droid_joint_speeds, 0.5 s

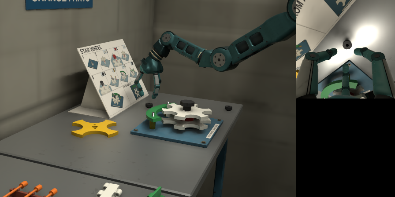R joints -9 47 59 23 -73 145, 659 129 70, 0 0 -100, -72 -69 0, 51, tips 0 -34 152, 30 17 152, -29 17 152. Torso joints 685. Base. Camera -541 1213 485, 72 -64 -26, -66 -75 5

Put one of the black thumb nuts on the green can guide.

[0.03, 0.06, -0.19, -0.03, 0.15, 0.03, 0.65, 0.000, 0.000, 0.000, 0.000, 0.000, 0.000, 0.000, 0.000, 0.000, 0.000, 0.000, 0.000, 0.000]
